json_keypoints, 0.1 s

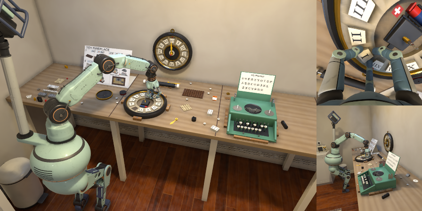R 514 -391 819, 6 -4 -100, 1 100 -4, 30, tips 0 -25 148, 15 8 145, -22 14 148. Base. Camera -910 -841 1858, 77 22 -60, 27 -96 -2
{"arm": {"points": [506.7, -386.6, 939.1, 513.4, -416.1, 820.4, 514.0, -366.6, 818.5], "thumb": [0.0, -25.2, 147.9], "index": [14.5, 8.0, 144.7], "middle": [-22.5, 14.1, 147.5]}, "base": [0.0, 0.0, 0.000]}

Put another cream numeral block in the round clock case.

{"arm": {"points": [507.9, -387.3, 939.0, 512.9, -414.3, 819.9, 513.5, -367.8, 818.5], "thumb": [0.0, -24.7, 147.4], "index": [14.8, 8.0, 144.7], "middle": [-22.0, 13.7, 147.0]}, "base": [0.1, 0.2, 0.000]}
